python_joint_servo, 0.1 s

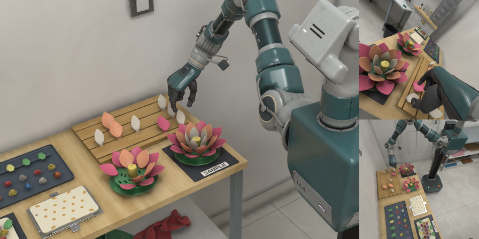R joints 21 129 -101 90 34 51 48, 121 -639 98, 5 -5 -100, 99 16 4, 23, tips 15 21 124, 15 73 125, 6 43 74, -10 40 66, -22 39 60. Torso joints 663. Base. Camera 659 681 1035, -30 -76 -57, -91 40 -5
arm.servo_j([0.368, 2.254, -1.762, 1.565, 0.602, 0.896, 0.838])
arm.gripper.move(0.023)
arm.move_thumb(0.015, 0.021, 0.124)
arm.move_index(0.015, 0.073, 0.125)
arm.move_middle(0.006, 0.043, 0.074)
arm.move_ring(-0.010, 0.040, 0.066)
arm.move_little(-0.022, 0.039, 0.060)
torso.move(0.663)
base.move(0.000, 0.000, 0.000)

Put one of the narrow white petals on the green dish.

arm.servo_j([0.371, 2.255, -1.767, 1.578, 0.620, 0.861, 0.840])
arm.move_thumb(0.014, 0.020, 0.124)
arm.move_middle(0.006, 0.043, 0.075)
arm.move_little(-0.021, 0.039, 0.060)
